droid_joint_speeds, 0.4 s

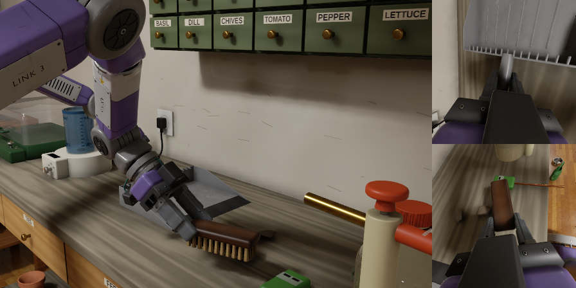R joints -8 59 15 101 94 -82 -28, 494 -155 78, 25 -72 -65, -94 -33 0, 44. L joints 31 61 31 71 -45 29 -86, 666 239 45, 48 -25 -84, -87 3 -50, 29. Torso joints 259. Camera 37 -693 403, 66 71 -24, 73 -69 0

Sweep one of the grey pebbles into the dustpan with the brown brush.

[0.03, 0.10, -0.06, -0.03, -0.10, 0.07, 0.06, 0.63, 0.00, 0.00, 0.00, 0.00, 0.00, 0.00, 0.00, 1.00, 0.000]
